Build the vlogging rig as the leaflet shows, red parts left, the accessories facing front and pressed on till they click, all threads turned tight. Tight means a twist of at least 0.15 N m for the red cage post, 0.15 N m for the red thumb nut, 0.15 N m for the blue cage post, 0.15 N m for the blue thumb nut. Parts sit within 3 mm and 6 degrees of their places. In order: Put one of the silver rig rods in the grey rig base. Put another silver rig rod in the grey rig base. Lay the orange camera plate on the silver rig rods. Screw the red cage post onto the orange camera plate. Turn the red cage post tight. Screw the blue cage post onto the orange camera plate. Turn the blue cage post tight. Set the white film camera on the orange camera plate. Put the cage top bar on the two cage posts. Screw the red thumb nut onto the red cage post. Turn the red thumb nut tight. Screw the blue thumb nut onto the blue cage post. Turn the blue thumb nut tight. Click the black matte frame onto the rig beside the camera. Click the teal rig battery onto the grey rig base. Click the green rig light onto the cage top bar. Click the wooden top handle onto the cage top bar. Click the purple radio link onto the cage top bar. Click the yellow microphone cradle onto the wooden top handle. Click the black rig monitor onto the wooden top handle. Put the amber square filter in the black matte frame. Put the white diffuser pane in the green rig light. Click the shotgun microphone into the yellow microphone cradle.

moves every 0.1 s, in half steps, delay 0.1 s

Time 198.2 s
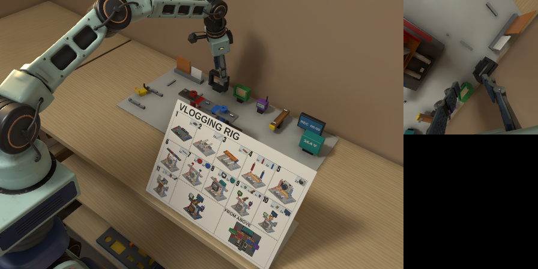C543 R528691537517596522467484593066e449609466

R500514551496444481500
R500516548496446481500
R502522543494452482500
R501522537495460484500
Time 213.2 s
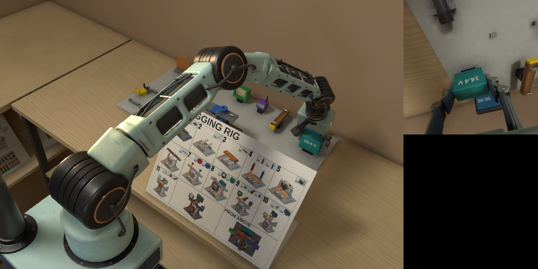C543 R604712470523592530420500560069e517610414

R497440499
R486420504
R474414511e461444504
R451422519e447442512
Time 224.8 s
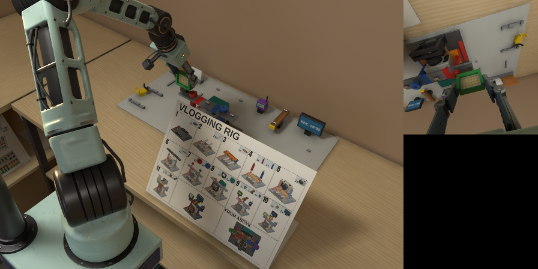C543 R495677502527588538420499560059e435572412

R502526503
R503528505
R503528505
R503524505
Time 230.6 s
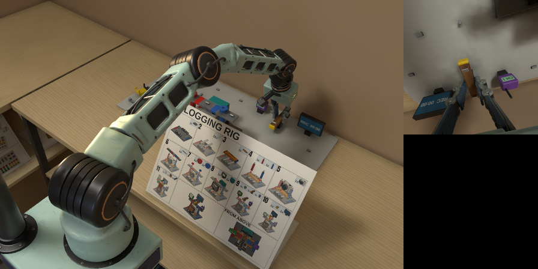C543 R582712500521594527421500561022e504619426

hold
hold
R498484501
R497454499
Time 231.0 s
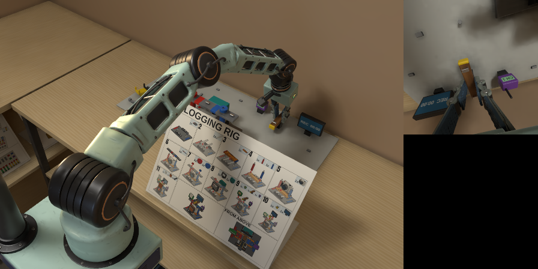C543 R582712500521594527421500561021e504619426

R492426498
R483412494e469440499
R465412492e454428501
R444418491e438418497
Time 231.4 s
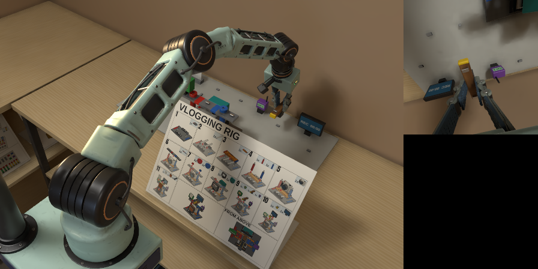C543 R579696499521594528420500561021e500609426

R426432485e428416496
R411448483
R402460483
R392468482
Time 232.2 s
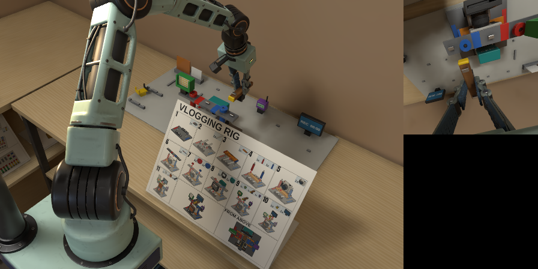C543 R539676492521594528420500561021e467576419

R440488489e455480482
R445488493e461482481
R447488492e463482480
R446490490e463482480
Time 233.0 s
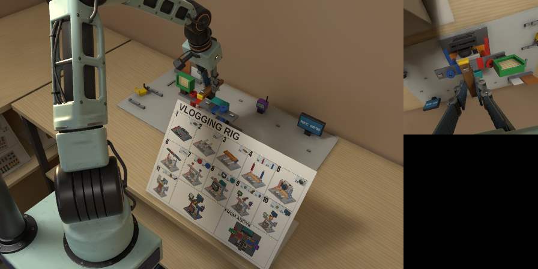C543 R515673488521594527420500561021e449567411

hold
hold
hold
R501510502
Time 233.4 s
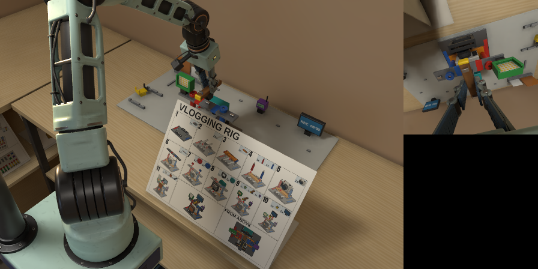C543 R515673488521594527420500561021e448567410

R501518502
R501520502
R500514500
R500512500
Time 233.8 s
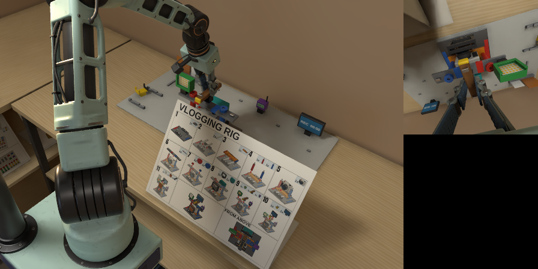C543 R515677488521594527420500561021e449568412

R500512500
R500512500
R500510500
R500514500
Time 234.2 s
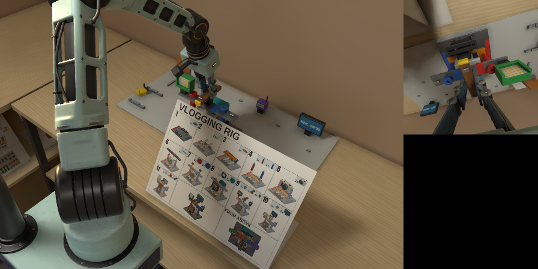C543 R515679488521594527420500561021e449569413

R501516502
R502522503
R502526503
R502526503
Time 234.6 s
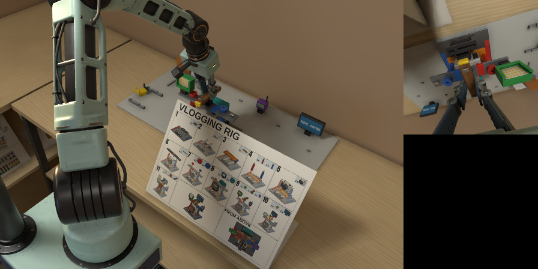C543 R515680488521594528420500560021e450570414

hold
hold
R501512502
R500502500
R499498498
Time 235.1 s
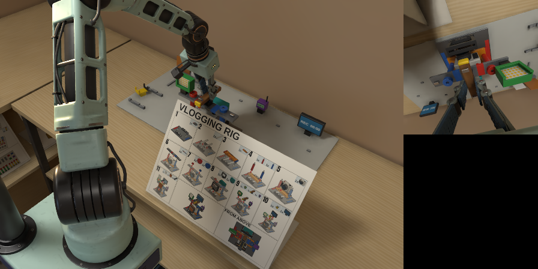C543 R515680488521594528420500560021e450570413

hold
R500496500
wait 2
R500498500
R500500500498500501510
hold
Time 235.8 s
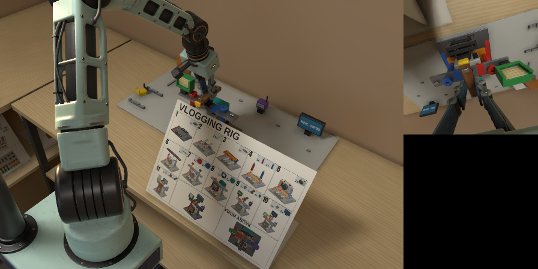C543 R515680488521594528420500560021e450569413

hold
hold
R499496498
R500472500
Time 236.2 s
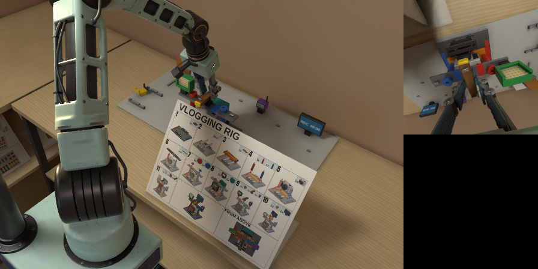C543 R515680488521594527420500560031e450569413

R505450501
R524456514502500499500e503500501
R547478528
R559496537502500499500
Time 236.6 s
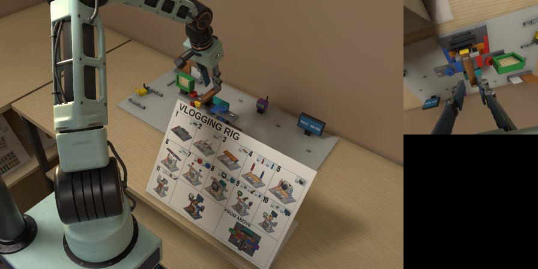C543 R518672490521594528420500560031e450568411

R563500537502500499521
R560500535
R561502536503500498500
R574504543
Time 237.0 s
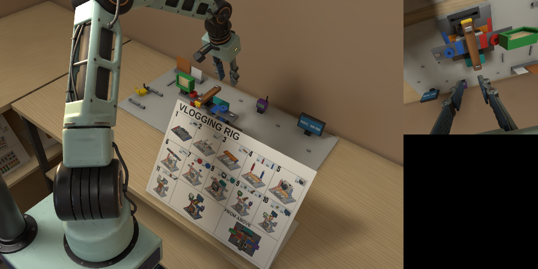C543 R532671498522593528420500560045e458574418

R587506549505498497500
R595510556
R593514557505500497500e579578532
R589530552505500497500e579590528
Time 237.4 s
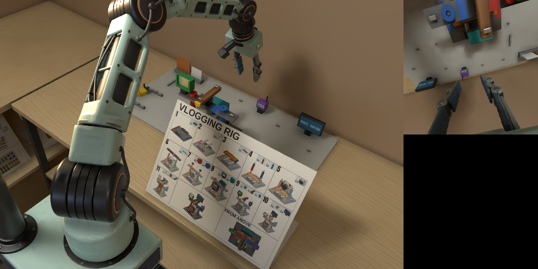C543 R551673509523593530420500560052e473586425

R579548549
R563568537505500497500
R544580528
R523578516
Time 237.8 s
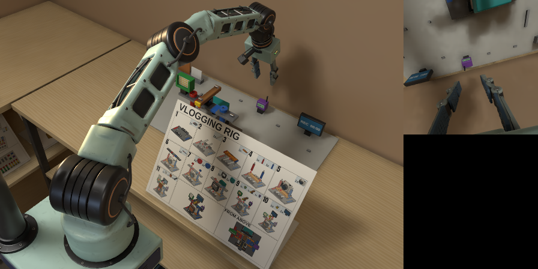C543 R566685518524592532420500560052e491607430

R512564509
R503536505
hold
hold
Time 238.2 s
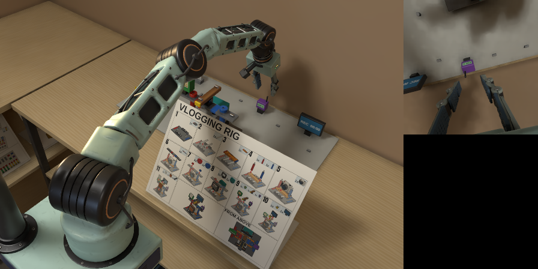C543 R569696520524591533420500560052e496618430

R500500500
R500504500
R499520498
R499538498
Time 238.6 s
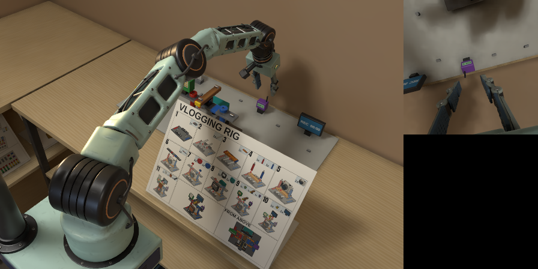C543 R568697520525591533420500560052e495618431

R500554500
R501562502
R501554502
R500536500
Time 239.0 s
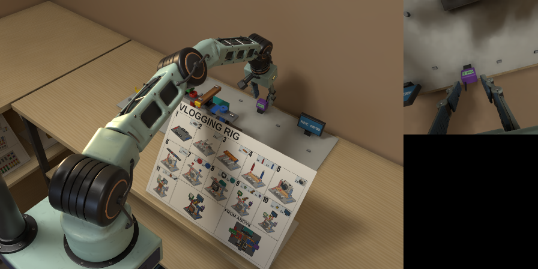C543 R568708520524591533420500560052e496624431

R498518501
R500508500
hold
hold
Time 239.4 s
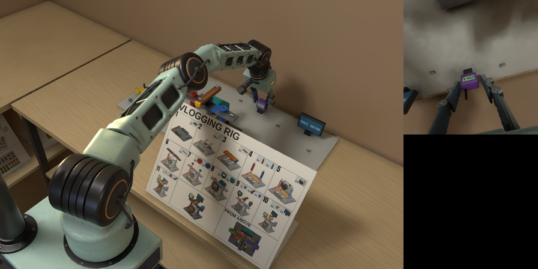C543 R568712520525591533420500560052e497627431

hold
R498500501500500500460
R498500501500500500460
R500500500500500500460
R500500500500500500460
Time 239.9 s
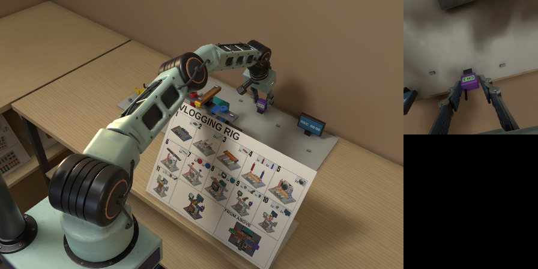C543 R568712520525591533420500560041e497627431

R500500500
hold
R500484500
R500458500
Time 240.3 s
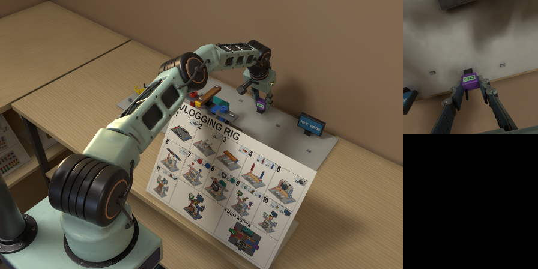C543 R568712520525591533420500560037e497627431

R497434495
R492422486
R484416477e459422501
R474420464e449412495
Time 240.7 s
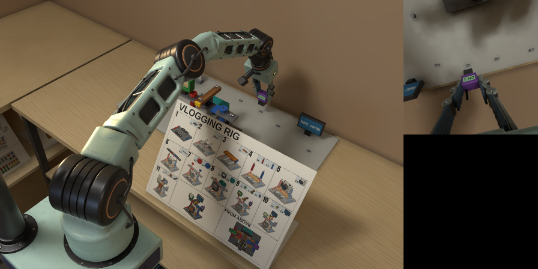C543 R568700518525591533420499560037e494616431

R464428451
R456438440
R450452430
R443462422
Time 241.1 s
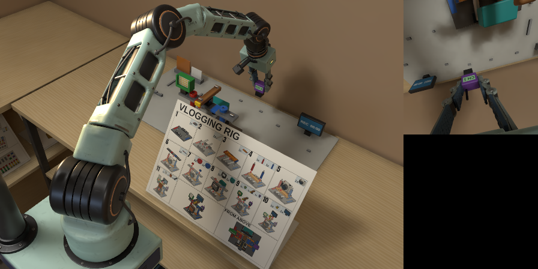C543 R560684508525591534420499560037e482594428

R444470424
R450474430
R458480441e460452468
R466484453e466464474
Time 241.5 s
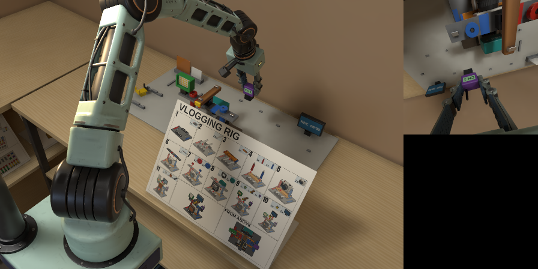C543 R548677492525591534420499560037e471575418

R470486460e475468473
R472486461
R470488460
R470488460
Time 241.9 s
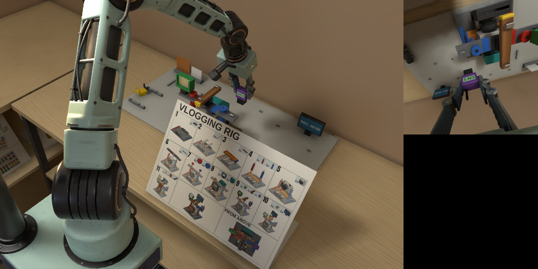C543 R541673483525591533420500560037e464567411

R473492462
R477502469
R485508479
hold
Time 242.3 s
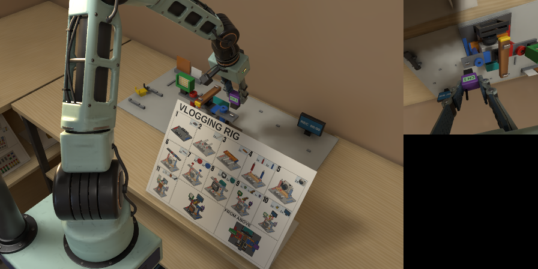C543 R535672475525591533420500560037e461561404

hold
R500500500
hold
R500506500
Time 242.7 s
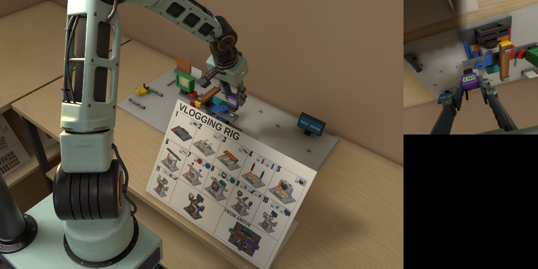C543 R535673473524591533420500560037e461561404

R500516500501500502500
R500524500
R500522500503500501500
R500516500
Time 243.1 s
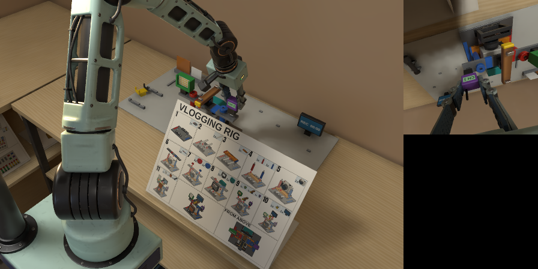C543 R535677474524591533420499560037e462562405

R500512500
R500512500
R500510500
R501514502
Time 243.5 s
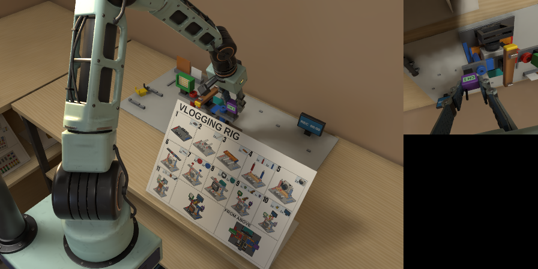C543 R535679474524591534420498560037e464562405

R502516503
R502520503
R503526505
R503528505
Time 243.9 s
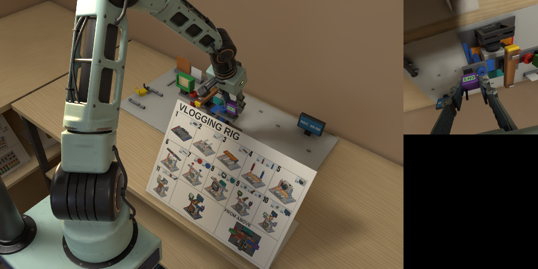C543 R535680474524591535420498560037e465563406

hold
hold
R501514502
R500502500
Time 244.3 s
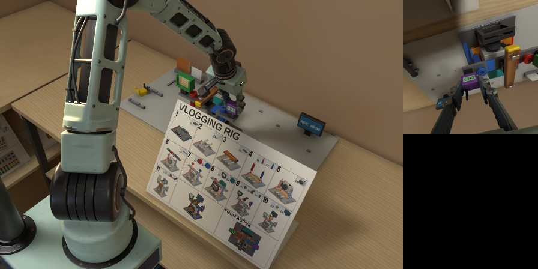C543 R534680474524591535420498560036e465563406

R499498498
hold
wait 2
R500500500498500501510
hold
